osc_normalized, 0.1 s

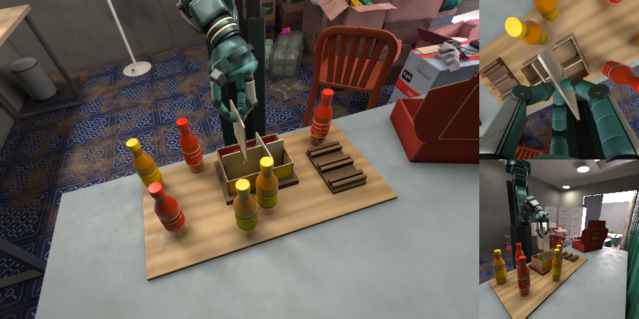R 473 69 1044, 17 4 -98, -61 -78 -14, 0, tips 0 -6 151, 10 6 152, -5 3 151. Base. Camera 913 137 1398, -65 -12 -75, -8 99 -8

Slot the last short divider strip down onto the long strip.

[-0.001, 0.000, -0.011, -0.008, 0.011, -0.001, 0.66, 0.000, 0.000, 0.000, 0.000, 0.000, 0.000, 0.000, 0.000, 0.000, 0.000, 0.000, 0.000]
